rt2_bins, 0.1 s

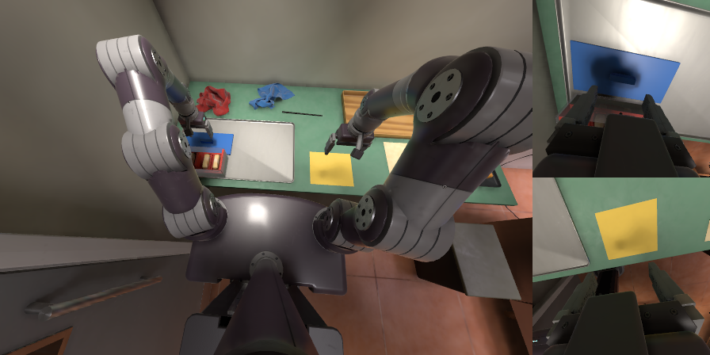R 339 -239 218, 0 0 -100, 0 -100 0, 94. L 447 339 100, 0 1 -100, 2 -100 -1, 82. Base. Camera -1 5 779, 36 3 -93, 8 -100 0

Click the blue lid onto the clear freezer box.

0 128 128 128 128 128 128 0 129 128 122 128 128 128 33 128 128 128
